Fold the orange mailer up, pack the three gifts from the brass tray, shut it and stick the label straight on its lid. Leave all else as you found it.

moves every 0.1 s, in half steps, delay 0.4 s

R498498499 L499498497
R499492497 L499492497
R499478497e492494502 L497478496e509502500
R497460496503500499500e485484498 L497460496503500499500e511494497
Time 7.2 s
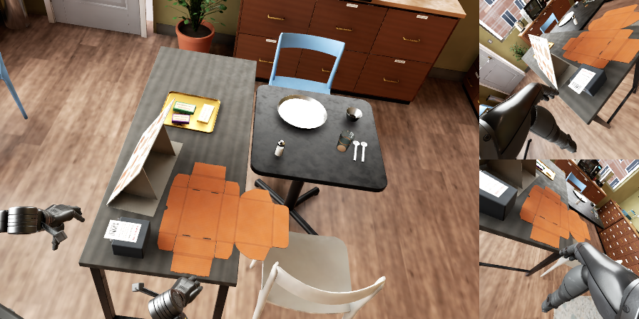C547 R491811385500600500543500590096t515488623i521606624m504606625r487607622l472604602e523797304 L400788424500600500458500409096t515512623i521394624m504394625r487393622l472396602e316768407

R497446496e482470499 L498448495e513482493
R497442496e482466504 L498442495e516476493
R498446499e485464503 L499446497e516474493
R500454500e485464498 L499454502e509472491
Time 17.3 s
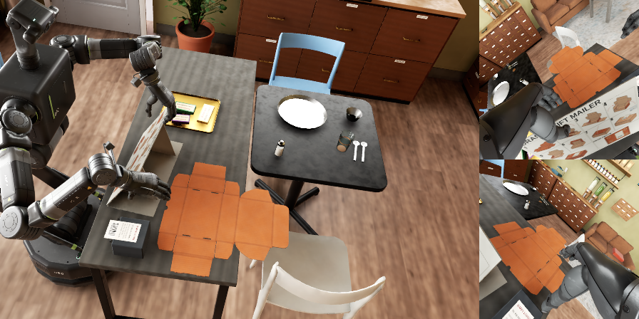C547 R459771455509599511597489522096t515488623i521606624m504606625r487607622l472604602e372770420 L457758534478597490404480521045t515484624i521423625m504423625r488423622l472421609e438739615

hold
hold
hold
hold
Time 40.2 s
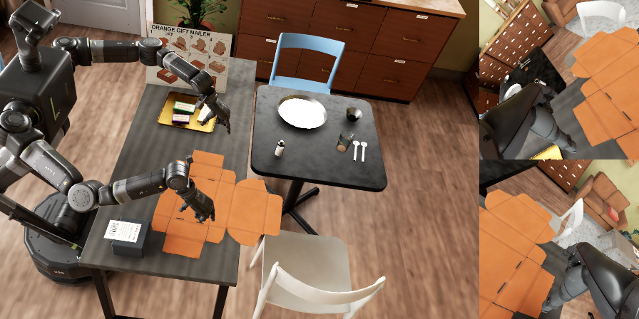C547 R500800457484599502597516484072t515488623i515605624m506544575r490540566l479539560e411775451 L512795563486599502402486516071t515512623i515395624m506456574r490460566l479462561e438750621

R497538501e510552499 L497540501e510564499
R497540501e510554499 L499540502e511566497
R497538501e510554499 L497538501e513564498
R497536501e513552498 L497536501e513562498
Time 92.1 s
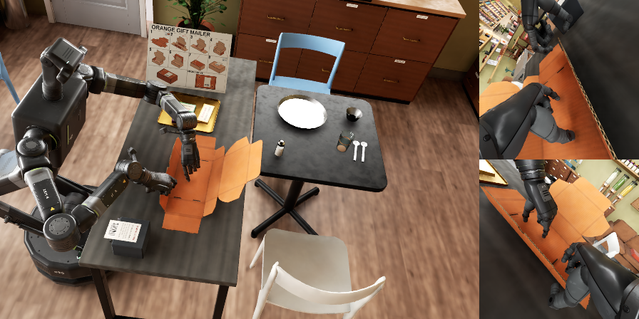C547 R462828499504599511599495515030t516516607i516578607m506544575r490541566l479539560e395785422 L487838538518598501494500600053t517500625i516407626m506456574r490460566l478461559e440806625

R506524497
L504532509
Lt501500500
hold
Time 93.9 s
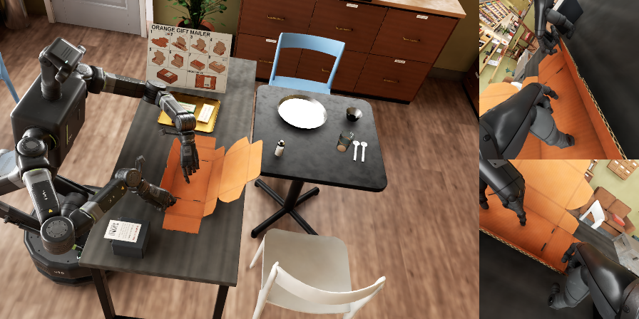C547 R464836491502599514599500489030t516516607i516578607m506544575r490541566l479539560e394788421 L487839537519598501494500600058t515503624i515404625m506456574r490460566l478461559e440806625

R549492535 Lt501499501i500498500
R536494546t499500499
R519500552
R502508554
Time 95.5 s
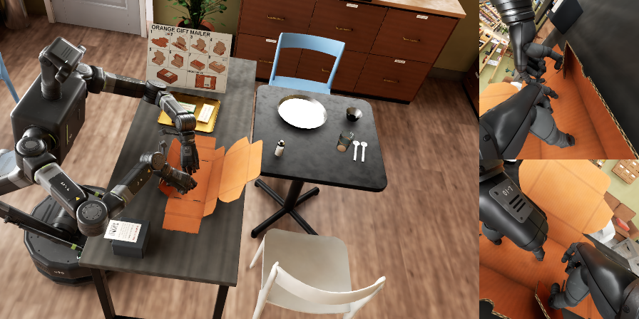C547 R482834512502599514600500490030t516516607i516578607m506544575r490541566l479539560e416789439 L487839537519598501495500600059t515503624i515402625m506456574r490460566l478461559e440805625

R552484435497500496500
R547496416497502489500e474496472 Li501502501
R548516403499502481500t499500500e462506462 Lt502498501i501503501
R555536402499504474500
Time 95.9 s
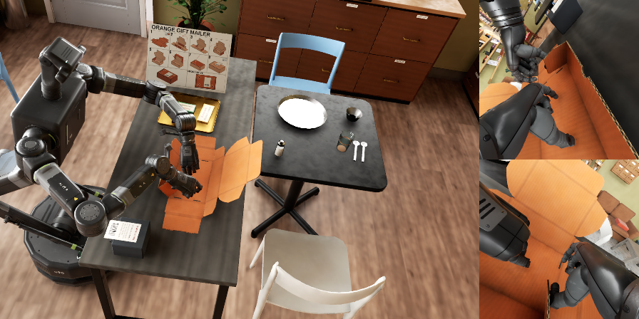C547 R490831504502599514600500490030t517516607i516578607m506544575r490541566l479539560e415787438 L487839537519598501495500600059t515504624i515402625m506456574r490460566l478461559e440805625

R561548424499504474500 Lt502497501
R564548463498504476500 Li501503501
R555538501498502483500
R531522531 Li501503501
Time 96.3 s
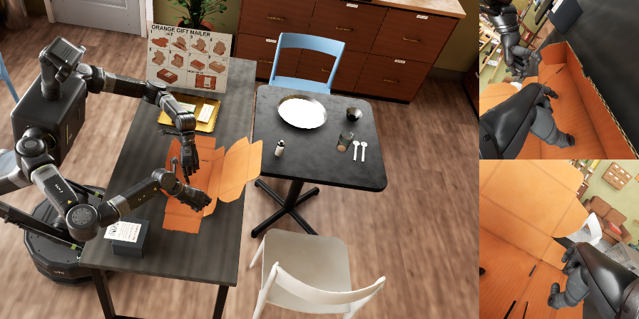C547 R501833484514598513599488489030t516516607i516578607m506544575r490541566l479539560e408788432 L487839537519598501495500600059t515504624i515402625m506456574r490460566l478461559e440805625

R499502538
R467490534
R447480525e482490479 Lt501496500i500504500
R440472521500500504500
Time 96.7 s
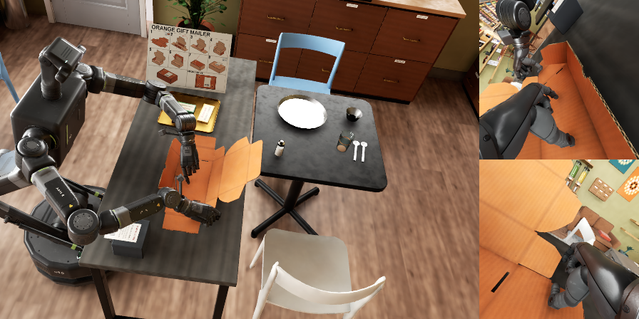C547 R511841481525596511596476488030t515516607i516578607m506544575r490541566l479539560e410794435 L487838537519598501495500600059t515504625i515403625m506456574r490460566l478461559e440805625

R442474525501498514500m500499499
R448472535502496522500 Li501505501
R460474546502494529500 Lt502495501
R474478554501494531500 Lt502494501
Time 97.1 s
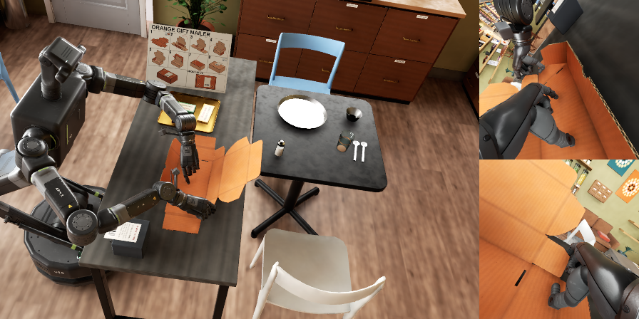C547 R502837486525596511596477487030t516516607i516579608m506544575r490541566l479539560e407793432 L487839537518598501495500600060t515504624i515403625m506456574r490460566l478461559e440806625

R489494556501496523500i500498500
R501512556500498512500 Li501506502
R511518550
R518512549e531502535 Lt502494502i501507502
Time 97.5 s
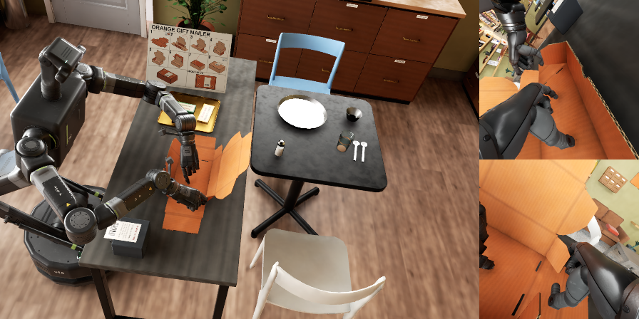C547 R494833493509599513599492490030t516516607i516578608m506543574r490541566l479539560e408789432 L487839537519598501495500600060t515504624i515402625m506456574r490460566l478461559e440806625

R523504545
R526500535
R524498523i500501500 Lt502493501
R514500512 Li501507501
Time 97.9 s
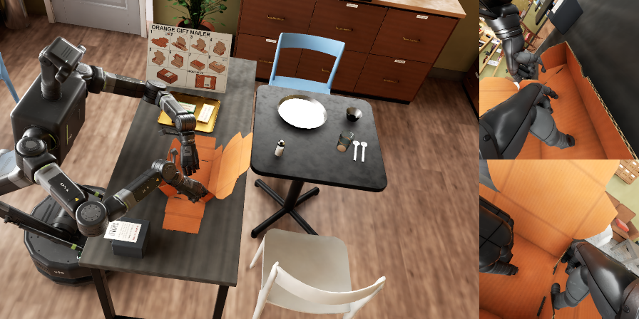C547 R494834505502599514600500491029t516516607i516577608m506543574r490541566l479539560e417789441 L487839537519598501495500600059t515504624i515403625m506456574r490460566l478461559e440806625

R506500506
R503500502
R499496493i500501500 Li501508501
R493490475
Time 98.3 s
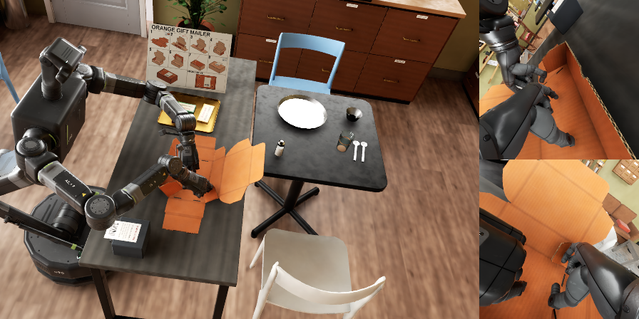C547 R498834510502599514600500491029t516516607i516577608m506543574r490541566l479539560e421789446 L487839537518598501495500600059t515504624i515403626m506456574r490460566l478461559e440806625

R485482448498498499500
R476476420497494498500 Lt501492501
R471480401494488494500e436482425 Li501509501
R467488392491480492500
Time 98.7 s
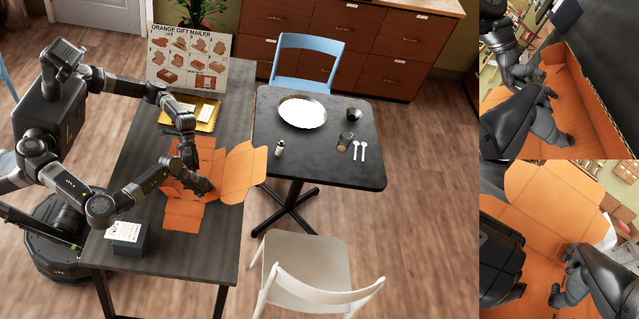C547 R498834508502599514600499491030t516516607i516578608m506543574r490541566l479539560e420789445 L487839537518598501495500600059t515504624i515402625m506456574r490460566l478461559e440806625

R471500392487476490500
R474508391487476490500 Li501509502
R482522398489480491500 Lt502491501i501510502
R492538413492484493500
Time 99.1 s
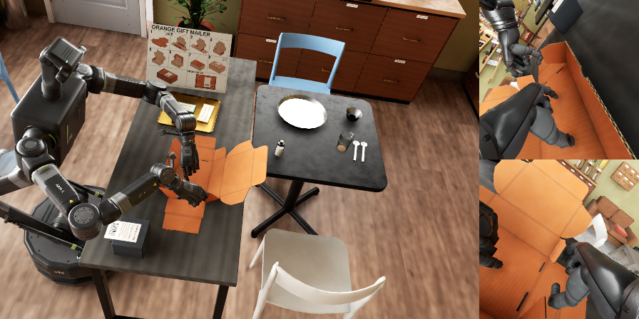C547 R492830489505599510600495499030t516516607i516578608m506543574r490541566l479539560e408786431 L487839537518598501495500600059t515504624i515402625m506456574r490460566l478461559e440806625

R499548440495490497500 Lt502491501
R502546471e488504493
R501532494e498502499 Lt502490502
Li502511502
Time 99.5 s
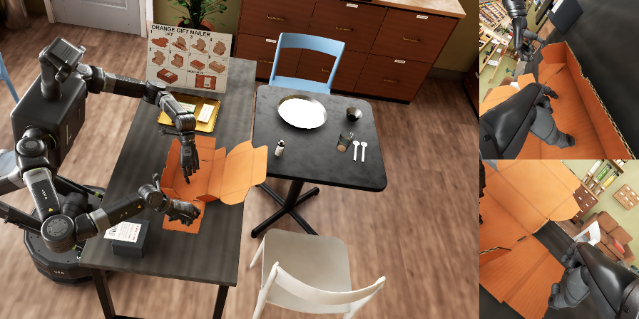C547 R488834468510599503598489515030t516516607i516578608m506543574r490541566l479539560e393787421 L487839537519598501495500600059t515504624i515402625m506456574r490460566l478461559e440806625

hold
hold
Lt502490501
R502504501
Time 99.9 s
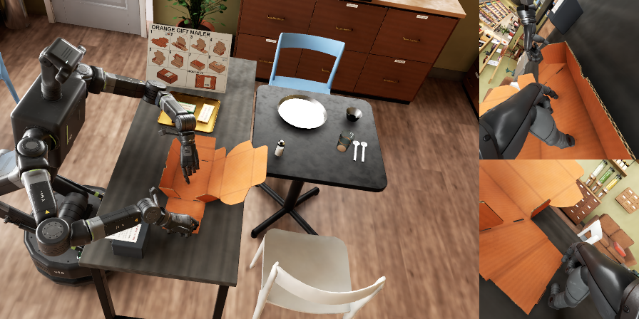C547 R488841464511599502598489517030t516516607i516578608m506543574r490541566l479539560e391788420 L487839537519598501495500600059t515504624i515402625m506456574r490460566l478461559e440806625

R502514501 Lt502489501i501512502
R502516501
hold
hold
hold
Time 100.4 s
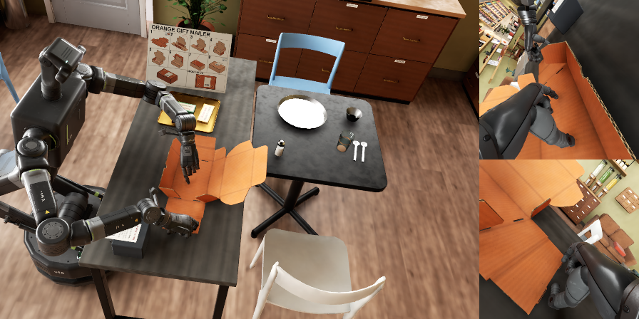C547 R488842464511599502598489516030t516516607i516578608m506543574r490541566l479539560e391788420 L487839537519598501494500600059t515504624i515402625m506456574r490460566l478461559e440806625

R504504509 Li501513502
R505504516
R505504516t501500500
R502502508
R502498505 Li502513501
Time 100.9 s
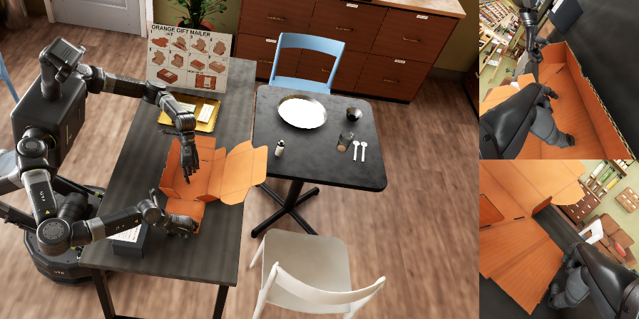C547 R488843464511599502598489516030t515516607i516578608m506543574r490541566l479539560e392788420 L487839537519598501495500600059t515504624i515403625m506456574r490460566l478461559e440806625

R502494505t503500500 Lt502488502
R502486508
R501478510
R502470513t504500500
R502466517 Li501513502
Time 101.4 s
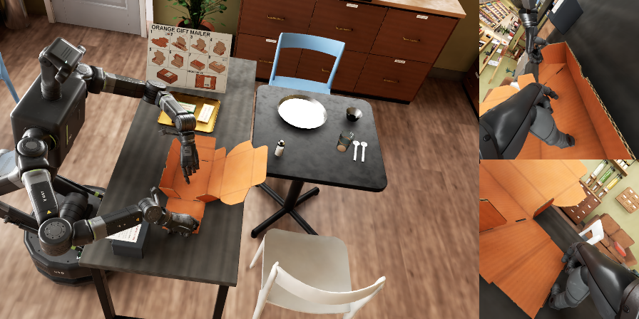C547 R488843465511599502598489516030t514516607i516578608m506543574r490541566l479539560e392789421 L487839537519598501495500600059t515504624i515403626m506456574r490460566l478461559e440806625

R502464524
R505462532t505500500
R504462541t506500500 Lt502487502
R505466549t507500500
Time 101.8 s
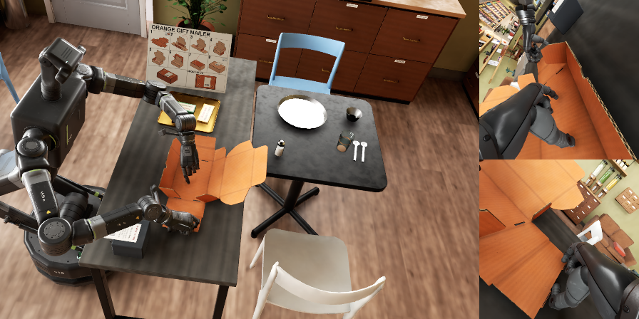C547 R488838466511599502598489516030t514516607i516578608m506543574r490541566l479539560e393787420 L487839537519598501495500600059t515504624i515404625m506456574r490460566l478461559e440806625

R505476556
R505486560t508500500
R507498561e533498523
R507506557t507499500e529498521 Lt502488501
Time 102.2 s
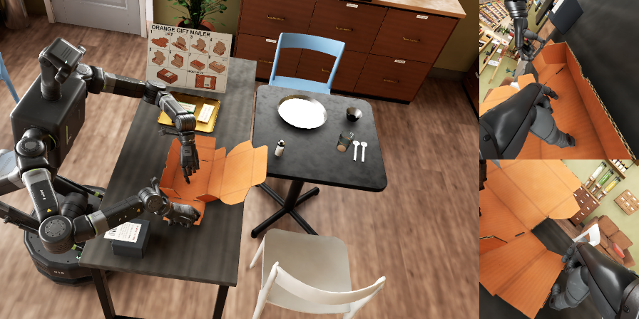C547 R489830471511599502598489516030t513516607i516578608m506543574r490541566l479539560e396785422 L487839537519598501495500600059t515504624i515404625m506456574r490460566l478461559e440806625

R504512537 Li502512501
Rt502498500
Lt502489501
Rt500497500
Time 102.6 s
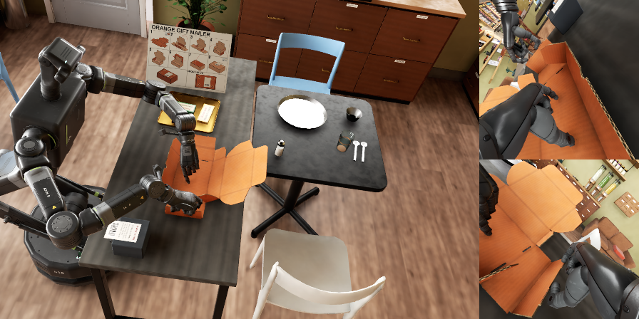C547 R490825480511599502598489517028t518517606i516578608m506543574r490541566l479539560e400784425 L487838537519598501494500600058t515503625i514404625m506456574r490460566l478461559e440806625

Rt499497501 Li502511502
Rt498496501
Le499494511
Rt497496500 Li502510502e504474518
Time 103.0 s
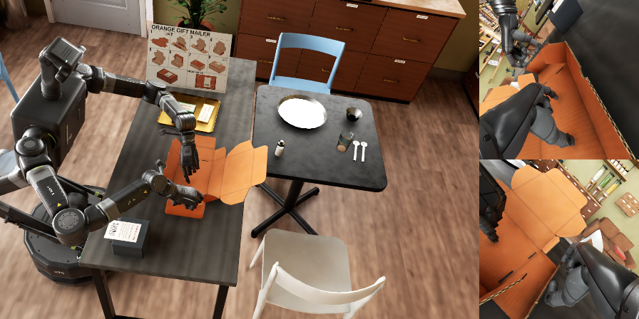C547 R490826485511599502598489517028t522517606i516578608m506543574r490541566l479539560e403784427 L487838537519598501494500600058t515503624i515405625m506456574r490460566l478461559e440806625

Rt496496500 Le507462520
Rt495496500 L502532508e507460516
R500510500t495496500 Le507460513
Li502509501e506460510
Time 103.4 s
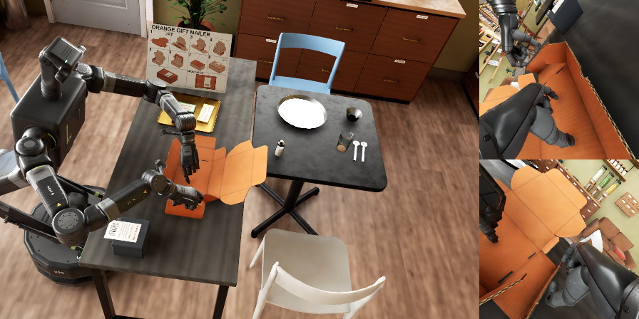C547 R490825485511599502598489516029t520517607i516578608m506543574r490541566l479539560e403784427 L487838537519598500494501600058t515503624i515405626m506456574r490460566l478461559e441802627

Le505464507
hold
hold
Rt501497500 Li502508501
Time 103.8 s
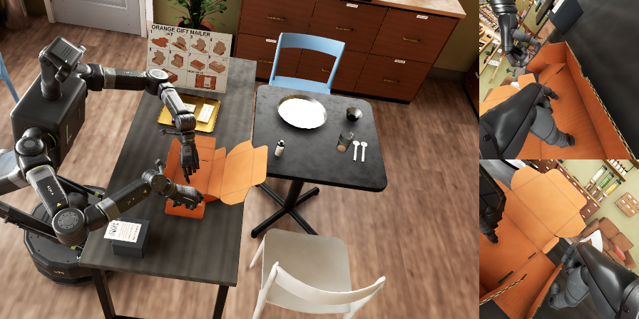C547 R490825485511599502598489516030t515516607i516578608m506543574r490541566l479539560e403784427 L487838537519598500494501600057t515503624i515405626m506456574r490460566l478461559e443794628

Re500488500 L502532508
Rt502497500e501468498
R500512500e501454498
Re502452501 Li502508501
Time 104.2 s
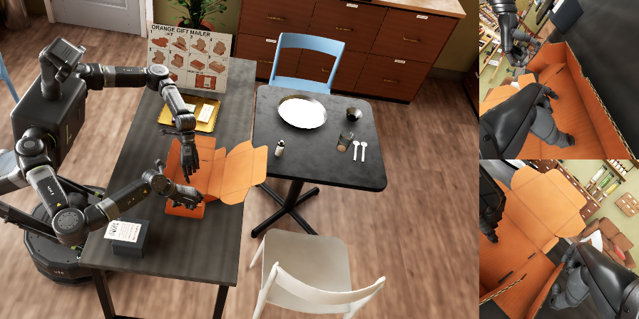C547 R490825485511599502598489516030t514516607i516578608m506543574r490541566l479539560e403784427 L487838537518598500494501600058t515503624i515405626m506456574r490460566l478461559e444788629

Re503450504
Rt501497500e503450506 Li502507501
Re504450509
Rt501497500e503448511
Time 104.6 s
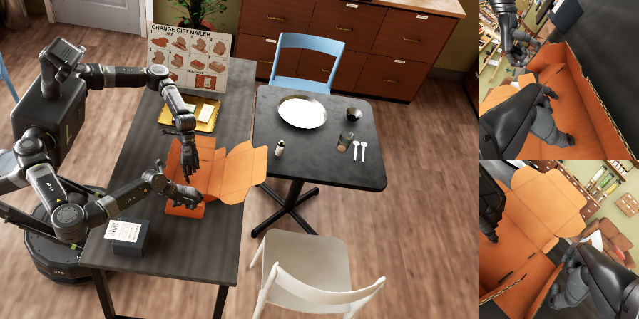C547 R490825485511599502598489516030t515516607i516578608m506543574r490541566l479539560e403778426 L487838537518598501494501600058t515503624i515404625m506456574r490460566l478461559e444788629

Rt501497500e504448514 Lt502489502
Re505450516
Re507450520
Re504456521
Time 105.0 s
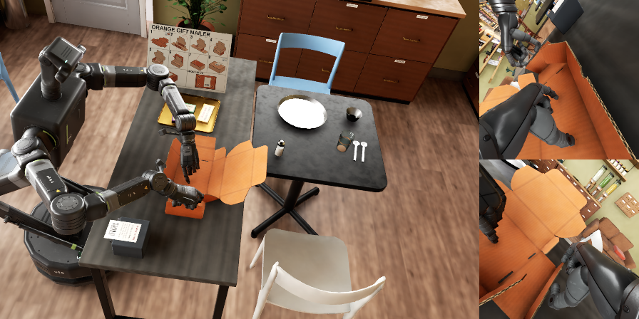C547 R490825485511599502598489516030t516516607i516578608m506543574r490541566l479539560e404764428 L487838537518598501494500600058t515503624i515404625m506456574r490460566l478461559e444787629

hold
Li502506501
Lt502490501i502506502
Rt500497499
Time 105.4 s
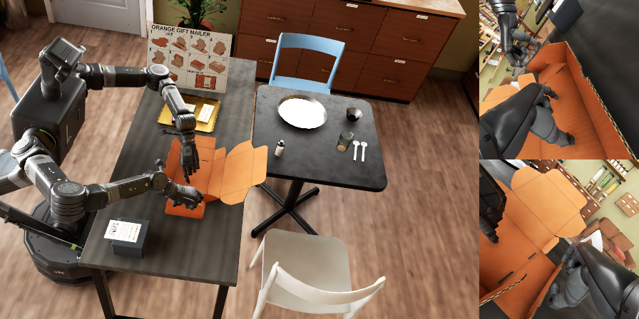C547 R490825485511599502598489516030t516516607i516578608m506543574r490541566l479539560e405753432 L487838537518598501494500600057t515503625i515404625m506456574r490460566l478461559e444787629

hold
L502500501500500500500t501491501i501506501
hold
R499510497 L503502499t501495501
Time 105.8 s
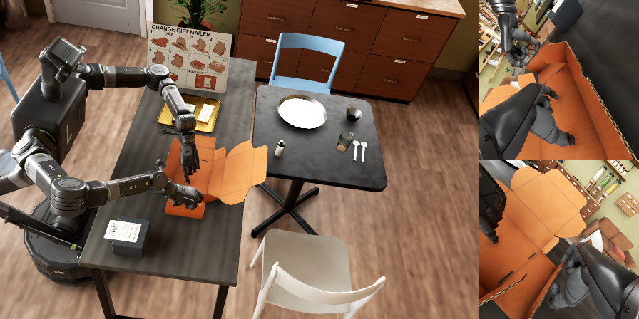C547 R490825485511599502598489516030t516516607i516578608m506543574r490541566l479539560e405752433 L487838537518598501494500600057t515502625i515404626m506456574r490460566l478461559e444788629

Lt500503500i500500499
R497510496 Lt499504499i499498499
Rt499498499 L499498502t499505499i499497499
Rt498498499 L499498502t499506499i499496500
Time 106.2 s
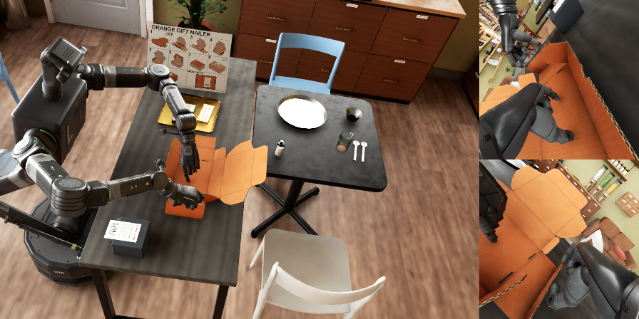C547 R491825485510599502598489517030t517515607i516578608m506543574r490541566l479539560e405752433 L488838537518598501494500600049t516496626i516408627m506456574r490460566l478461559e444787629

Li499497500
hold
Rt499497500 Lt500502500i500498500
R500504488499506506500t498491508i499506509 Lt500507499i500493499
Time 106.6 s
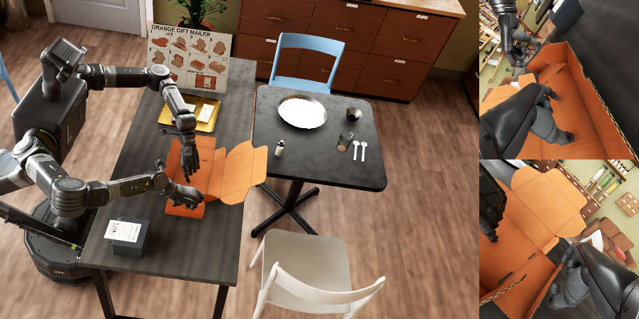C547 R491825485510599502598489516030t517515607i516578608m506543574r490541566l479539560e405752433 L487838537518598501494500600055t515501625i516406626m506456574r490460566l478461559e444787629

R499494477502516517500t498485514i499512517e501506498 Lt500509498i500491498
R501488462508520518500t498480516i499516516e493522484
R501494445515520511500t494482510i500509508e480538466 Lt500504499
R507508426520522505500t500488504i500505502 L495490502498508503500
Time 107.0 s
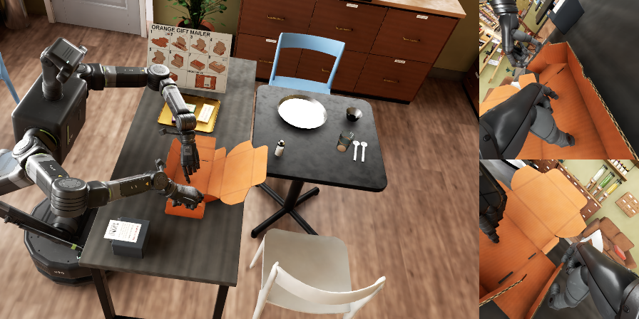C547 R491825485510599502598490516031t516515607i516578608m506543574r490541566l479539560e405752433 L487838537518598501494500600059t515504625i515403626m506456574r490460566l478461559e444787629

R517506413525524500500t504497501 L488480505493518508500
R516510426526518499500t505501501 L478470506489532512500
R511516456523510499500t502501501 L469470503484546516500
R511518476519504499500 L464470498478554520500
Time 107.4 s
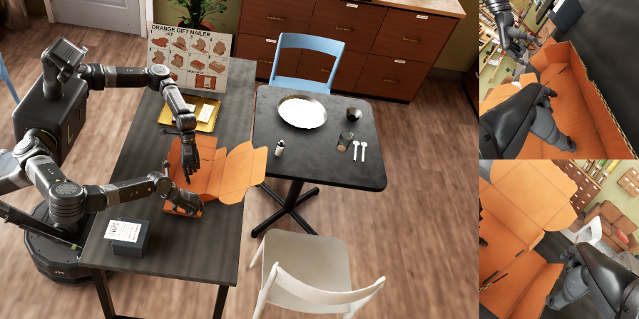C547 R492823474501599511600499500058t511496623i515595625m506543574r490541566l479539560e401757428 L487838537517598500496501600071t515512623i515396624m506456574r490460566l478461559e444788629

R511518485517502498500 L465476497477558521500
R512518491520500497500 L465478497478558520500
R513520493520500497500 L464478494478558520500
R514520496519500499500 L464480494479558520500e514506430
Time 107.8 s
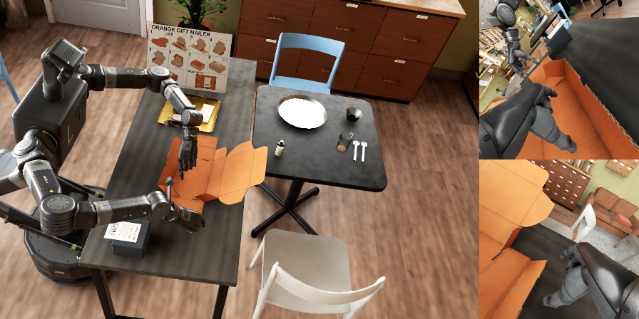C547 R495826463503596528600500491058t515497624i515596625m506543574r490541566l479539560e397764423 L481831537505599486525513596071t515512623i515396624m506456574r490460566l478461559e443791628

R514518499519502499500 L464484491480560519500e514500418
R515518502519502499500 L464508487493544505500
R514518503520500497500 L466544479513520485500
R511520522517500494500 L477558485520502477500
